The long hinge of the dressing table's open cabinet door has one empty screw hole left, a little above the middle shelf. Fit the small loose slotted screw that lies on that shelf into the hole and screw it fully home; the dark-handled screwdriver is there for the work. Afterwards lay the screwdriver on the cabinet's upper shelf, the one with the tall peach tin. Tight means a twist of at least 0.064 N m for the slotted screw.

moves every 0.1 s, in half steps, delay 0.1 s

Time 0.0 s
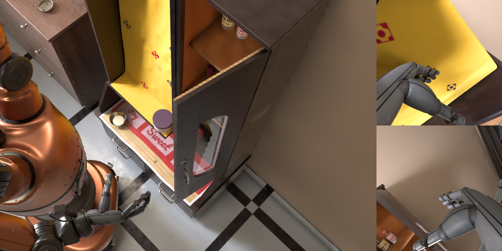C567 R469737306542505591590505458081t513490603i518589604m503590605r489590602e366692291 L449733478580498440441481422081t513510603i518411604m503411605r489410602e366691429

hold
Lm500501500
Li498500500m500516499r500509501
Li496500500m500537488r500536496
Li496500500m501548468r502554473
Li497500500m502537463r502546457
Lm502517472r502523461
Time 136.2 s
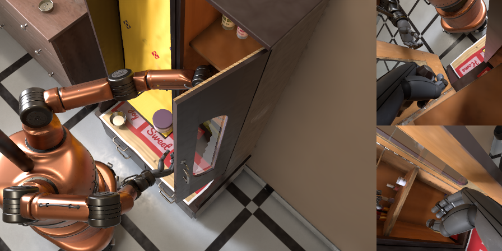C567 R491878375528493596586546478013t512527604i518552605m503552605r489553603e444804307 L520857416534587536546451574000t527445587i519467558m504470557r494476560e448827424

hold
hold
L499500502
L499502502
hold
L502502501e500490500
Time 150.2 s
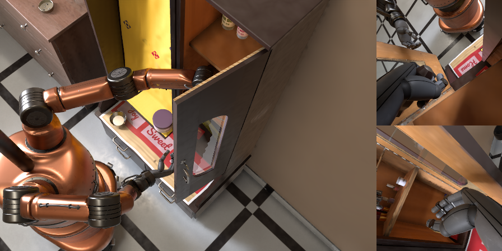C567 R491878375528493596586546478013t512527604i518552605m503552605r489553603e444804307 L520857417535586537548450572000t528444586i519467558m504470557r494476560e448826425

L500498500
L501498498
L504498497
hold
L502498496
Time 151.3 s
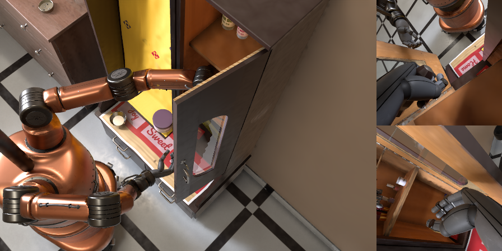C567 R491878375528493596586546478013t512527604i518552605m503552605r489553603e444804307 L521857416535586537547450572000t528444586i519467558m504470557r494476560e448825423

L498496499
L498496499
hold
L498498499
hold
L500500500
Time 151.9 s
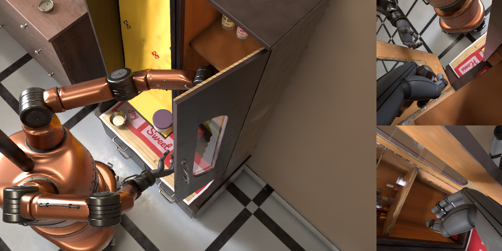C567 R491878375528493596586546478013t512527604i518552605m503552605r489553603e444804307 L521857416535586537547450572000t528444586i519467558m504470557r494476560e448825423

hold
hold
hold
L506496506506504494500
L512494511514508491500
L516486517525510488500
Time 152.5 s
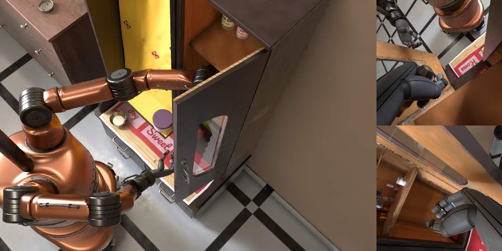C567 R491878375528493596586546478013t512527604i518552605m503552605r489553603e444804307 L521857416536585538547448571000t528444586i519467558m504470557r494476560e448825423

L518476521533512486500
L520472522535514485500
L521472520538514484500
L522470519542512477500
L519470515546510470500
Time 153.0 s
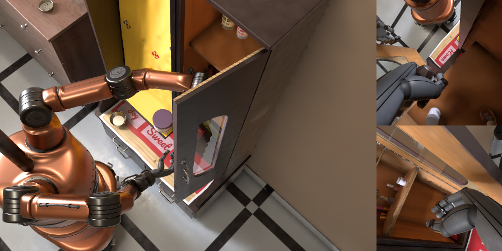C567 R491878375528493596586546478013t512527604i518552605m503552605r489553603e444804307 L527851423551566554546425548000t528444586i519467558m504470557r494476560e448823424

L514470508551506459500
L510468503554500450500
L504470497557500444500e485508540
L500468496558500443500e489508528
L499470493556498442500e494508515
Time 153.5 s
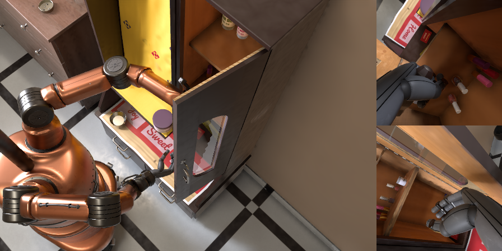C567 R491878375528493596586546478013t512527604i518552605m503552605r489553603e444804307 L530842427569512571513401504000t528444586i519467558m504470557r494476561e444824435

L497470489556498442500e502510501
L493470487558500443500e506508494
L492474485553500447500
L493482487532500465500
hold
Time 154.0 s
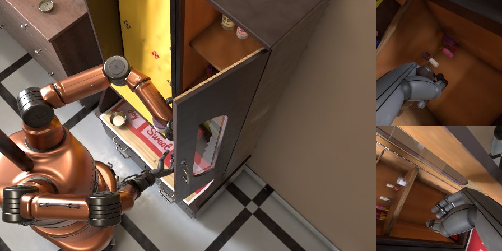C567 R491878375528493596586546478013t512527604i518552605m503552605r489553603e444804307 L528832424556440557463420453000t528444586i519467558m504470557r494476561e444826437

L501496494501500494500
hold
hold
hold
L501498494e501530503
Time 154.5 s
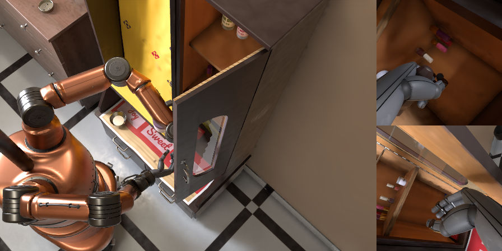C567 R491878375528493596586546478013t512527604i518552605m503552605r489553603e444804307 L528831424555437555461422451000t528444586i519467558m504470557r494476561e444827437

Le501560507
Re500500500 L501500494498500499500e501578503
Le499580497
L501500494e499580490
Le498578483
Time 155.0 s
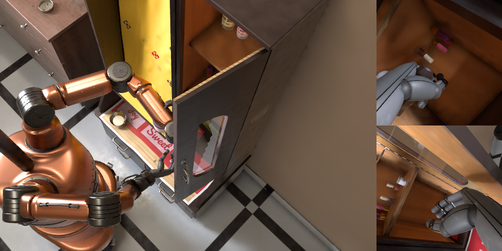C567 R491878376528493596586546478013t512527604i518552605m503552605r489553603e444803307 L528831424555438555461422451000t528444586i519467558m504470557r494476561e444841438

L503502495e497578476
Le496574469
Le494574460
Le492570455
L501502494e493556458
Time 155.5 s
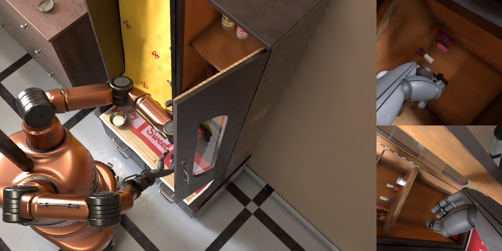C567 R491878376528493596586546478013t512527604i518552605m503552605r489553603e444804307 L528831424555437556461422451000t528444586i519467558m504470557r494476561e442861432

Le498528474
hold
hold
L499496490511500488500e501494507
L495492488522500476500e497492519
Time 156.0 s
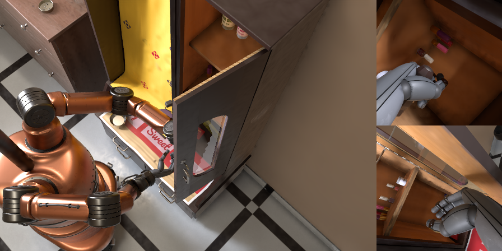C567 R491878375528493596586546478013t512527604i518552605m503552605r489553603e444804307 L528831424554437556460422451000t528444586i519467558m504470557r494476561e441868428

L492488485537500461500e496494520
L488486480551500448500
L484488475558500443500
L482490474558500443500
L482492474560502444500
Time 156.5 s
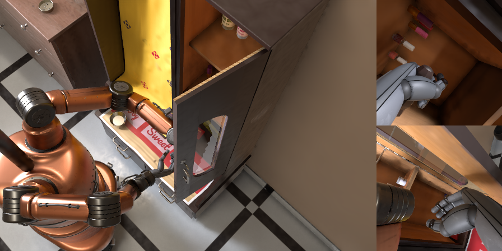C567 R491878375528493596586546478013t512527604i518552605m503552605r489553603e444804307 L523827419521405522438470427000t528444586i519467558m504470557r494476561e440866433

L483492473561502446500
L482490470560500453500
L481490467556498460500
L479492464548492469500e515488467
L477494458540484476500
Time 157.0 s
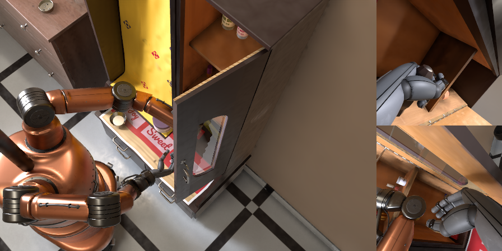C567 R491878375528493596586546478013t512527604i518552605m503552605r489553603e444804307 L517826412482405474439531427000t528444586i519467558m504470557r494476561e444861428

L477498447535474480500
L475496441534470484500
L484498457522480489500
hold
L500500496503500499500
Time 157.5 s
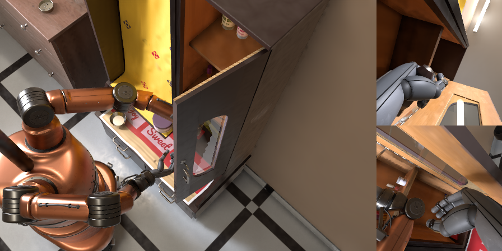C567 R491878375528493596586546478013t512527604i518552605m503552605r489553603e444804307 L511825400478421443461560431000t528444586i519467558m504470557r494476561e445858427

hold
hold
L502500508496508500500
L505500521490514501500
L504500527486516504500
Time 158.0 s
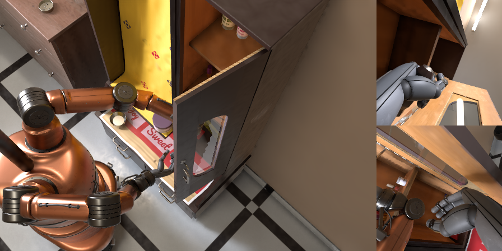C567 R491878375528493596586546478013t512527604i518552605m503552605r489553603e444804307 L512826401477420444459560431000t528444586i519467558m504470557r494476560e445859426

L504500531484518505500
L510500541476520510500
L518502546465522518500
L520504543455518525500
L520506535445512534500e479530530
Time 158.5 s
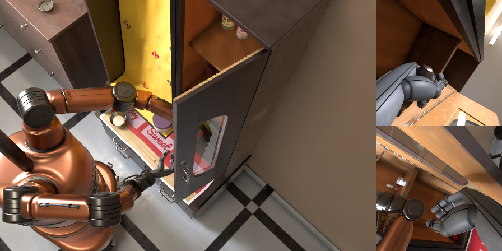C567 R491878375528493596586546478013t512527604i518552605m503552605r489553603e444804307 L515826410477409465443542429000t528444586i519467558m504470557r494476560e444860429

L519506528438506544500
L519506524436500552500
L521506520435500558500
L519508519436500561500e496508500
L517510518437500562500e507490495
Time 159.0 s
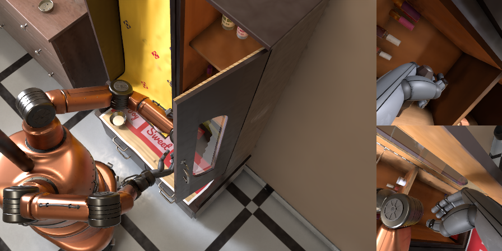C567 R491878375528493596586546478013t512527604i518552605m503552605r489553603e444804307 L522828421523406526438465429000t528444586i519467558m504470557r494476560e439868434

L517514518437500562500e513484484
L517520516436500561500e520480472
L513524514436500561500
L510528510436502561500
L507530508436500561500
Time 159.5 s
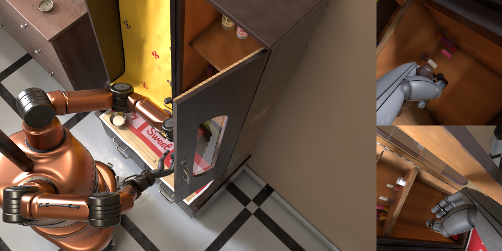C567 R491878375528493596586546478013t512527604i518552605m503552605r489553603e444804307 L527834427561453564472412463000t528444586i519467558m504470557r494476560e442864429

L503532504437500562500
L500532500437502562500e526424473
L496530495438502560500e519406490
L492526494440500556500e514392494
Re500498500 L486526488444494545500e507410490
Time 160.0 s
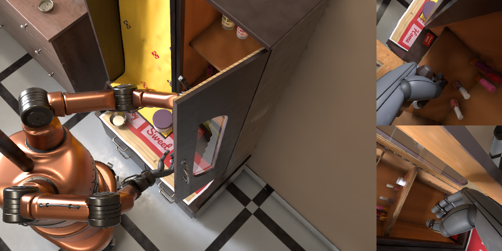C567 R491878375528493596586546478013t512527604i518552605m503552605r489553603e444804307 L529845428566532568527405518000t528444586i519467558m504470557r494476560e449846422

L482526479451488533500e501438489
L479528475456486522500e502468496
L477526474459484517500e499486506
L477526472459484517500e501490507
L478518470462484516500e500490504
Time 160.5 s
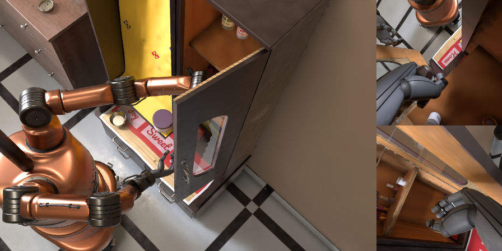C567 R491878375528493596586546478013t512527604i518552605m503552605r489553603e444804307 L523854422545575549547434558000t528444586i519467558m504470557r494476560e449832421

L486510479475490512500e497492501
L496504491e501492498
L503498495e498488499
L502502496
L502496496
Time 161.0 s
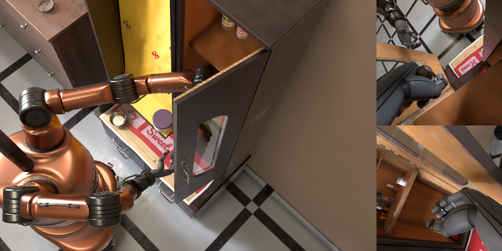C567 R491878375528493596586546478013t512527604i518552605m503552605r489553603e444804307 L521857417535586537547450572000t528444586i519467558m504470557r494476560e449829421

L502498496498500499500
hold
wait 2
L500498500
hold
L502498501e501486498
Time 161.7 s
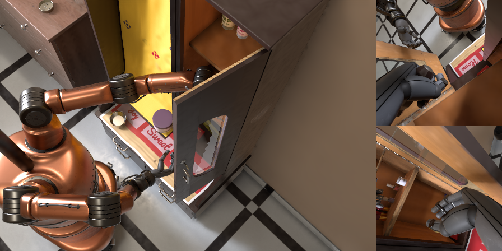C567 R491878375528493596586546478013t512527604i518552605m503552605r489553603e444804307 L521857416535586536547450573000t528444586i519467558m504470557r494476560e449829421

Le501486498
hold
L503498499
L501496498
L500496496
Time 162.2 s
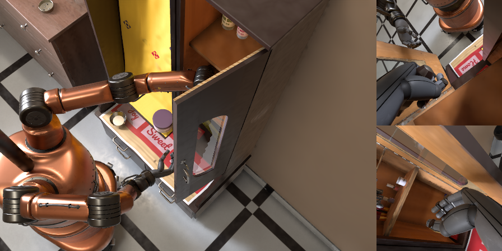C567 R491878375528493596586546478013t512527604i518552605m503552605r489553603e444804307 L521857417535586536548450572000t528444586i519467558m504470557r494476560e449827421

hold
hold
L498498499
L496500500
L496500503
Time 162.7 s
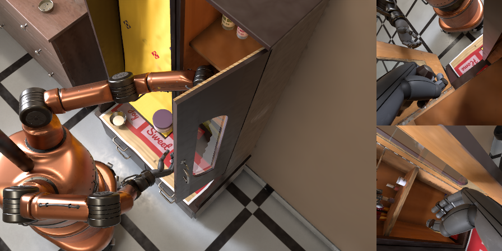C567 R491878375528493596586546478013t512527604i518552605m503552605r489553603e444804307 L521857416536586536547450572000t528444586i519467558m504470557r494476560e449828422

L496500503
hold
L500500500
L503500499
L502498496
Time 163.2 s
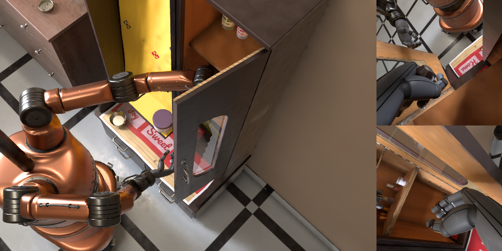C567 R491878375528493596586546478013t512527604i518552605m503552605r489553603e444804307 L521857417535586536547450573000t528444586i519467558m504470557r494476560e449828422

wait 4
L499498497
hold
L497496496
hold
L497496496
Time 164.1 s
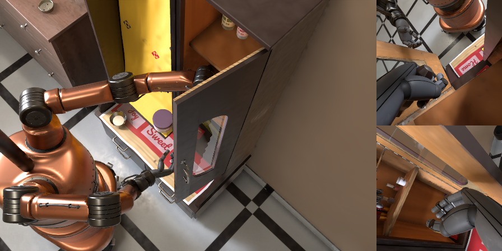C567 R491878375528493596586546478013t512527604i518552605m503552605r489553603e444804307 L521857416535586536547450573000t528444586i519467558m504470557r494476560e449827421

hold
hold
L498498499500500500500
L500500500
hold
hold
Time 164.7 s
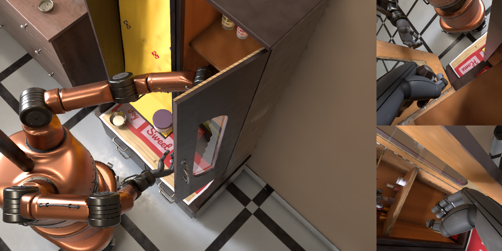C567 R491878375528493596586546478013t512527604i518552605m503552605r489553603e444804307 L521857416535586537547450573000t528444586i519467558m504470557r494476560e449827421

hold
L506496506507504495500
L512494511514508491500
L516486517525512488500
L518478521533512486500
L520472522537514486500
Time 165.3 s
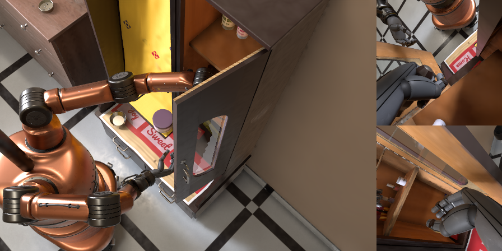C567 R491878375528493596586546478013t512527604i518552605m503552605r489553603e444804307 L524855419543578545548438562000t528444586i519467558m504470557r494476560e449827422

L520470522538514484500
L520470518542512477500
L519470515546510470500
L515468510551506459500
L509468505557502449500
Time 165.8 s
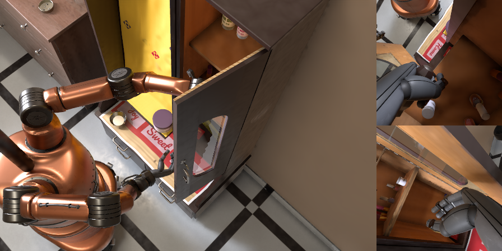C567 R491878375528493596586546478013t512527604i518552605m503552605r489553603e444804307 L529848425560551562539414533000t528444586i519467558m504470557r494476560e448828426

L504470500558500443500
L502470496558498443500
L498468492557498444500
L495468488557500444500
L493472487558500443500
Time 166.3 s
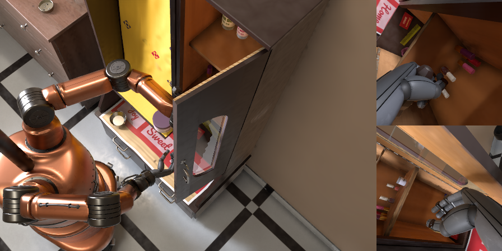C567 R491878375528493596586546478013t512527604i518552605m503552605r489553603e444804307 L530838426569483571493402483000t528444586i519467558m504470557r494476561e444832437

L491474486554500445500
L495482488533500463500
hold
hold
hold
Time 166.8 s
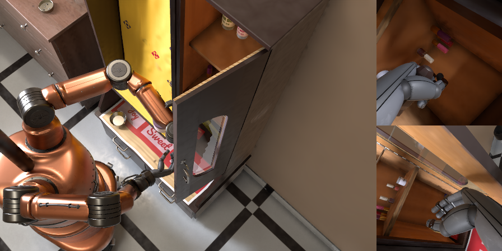C567 R491878375528493596586546478013t512527604i518552605m503552605r489553603e444804307 L528832424555438556461422451000t528444586i519467558m504470557r494476561e444833438

Le504524497
Re501500498 L501498494e501552498
L501500494499500497500e498572495
Le497576489
Le496576482
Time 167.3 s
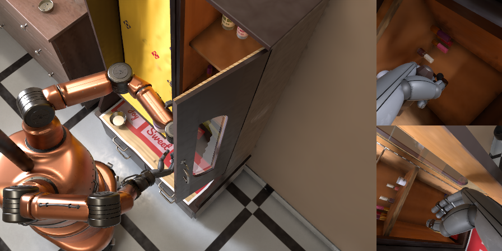C567 R491878376528493596586546478013t512527604i518552605m503552605r489553603e444804307 L528831424555437556461422451000t528444586i519467558m504470557r494476561e444846437

Le495574475
L503500495e496568469
Le495566463
Le494564456
L501500494500500500500e494552460
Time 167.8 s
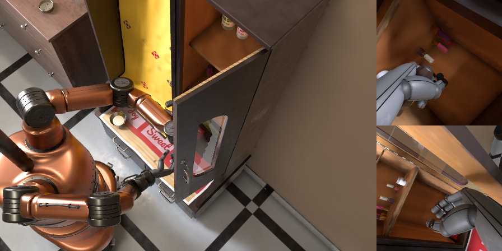C567 R491878375528493596586546478013t512527604i518552605m503552605r489553603e444804307 L528831424554437556460422451000t528444586i519467558m504470557r494476561e442861432

hold
hold
L501500494499500497500
L501500494
hold
L499496493508500489500
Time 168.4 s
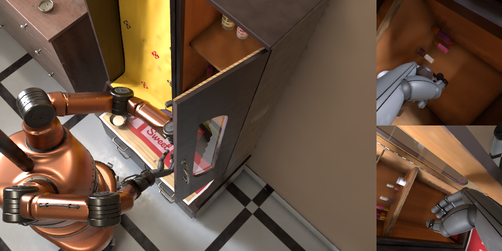C567 R491878375528493596586546478013t512527604i518552605m503552605r489553603e444804307 L528831424554437556461422451000t528444586i519467558m504470557r494476561e441868427

L497492489520500479500e498490517
L492488485535500464500e496488525
L487484482550500450500
L485488478555500443500
L484490475558500443500
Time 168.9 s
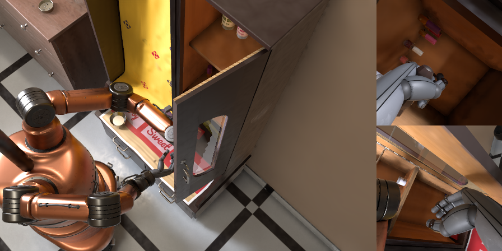C567 R491878375528493596586546478013t512527604i518552605m503552605r489553603e444804307 L525828421532411534443454432000t528444586i519467558m504470557r494476561e440866433

L482490474560502444500
L481490472563502446500
L482490470561500451500
L480490469557498458500
L480492465549492467500e514488465
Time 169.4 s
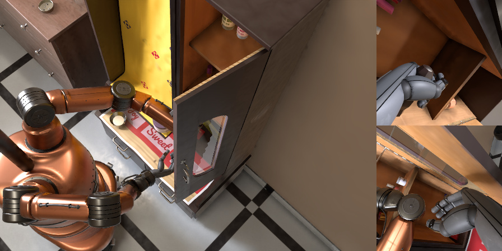C567 R491878375528493596586546478013t512527604i518552605m503552605r489553603e444804307 L519826414490401486436517425000t528444586i519467558m504470557r494476561e443862430

L479494459541486474500
L476498448538476480500
L475496441536468483500
L483498455525476488500
L493498478
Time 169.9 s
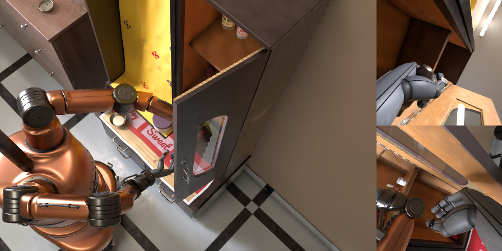C567 R491878375528493596586546478013t512527604i518552605m503552605r489553603e444804307 L512825402478418447457557430000t528444586i519467558m504470557r494476561e445859426

hold
L500500496
L501500498
L503500506497508501500
L504500518492514502500
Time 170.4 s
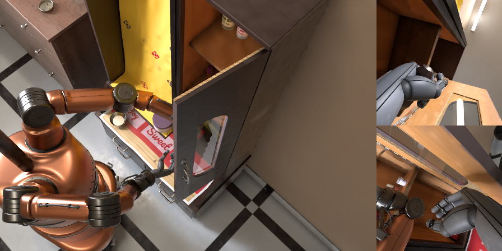C567 R491878375528493596586546478013t512527604i518552605m503552605r489553603e444804307 L512826400478421443461561431000t528444586i519467558m504470557r494476560e445858426

L505500525486516504500
L504500530485516503500
L509500539479518509500
L516500547469524515500
L519504544457520525500
